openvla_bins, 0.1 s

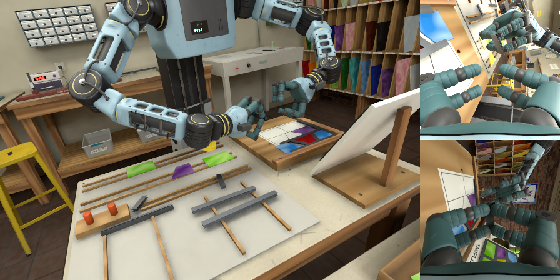R 151 -72 679, 81 -23 54, 2 -91 -41, 0, tips 19 -8 108, 19 9 109, -19 8 109, -19 -8 108. L 208 -99 716, -81 58 -12, -55 -81 -19, 21, tips 19 19 109, 19 -19 108, -19 -19 108, -19 20 108. Base. Camera 1211, -13 -89 -43

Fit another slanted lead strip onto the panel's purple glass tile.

129 127 129 128 128 124 0 128 128 128 128 128 128 128 128 128 128 128 128 123 130 125 130 109 138 47 128 128 128 128 127 129 128 128 128 128 128 129 128 128 128
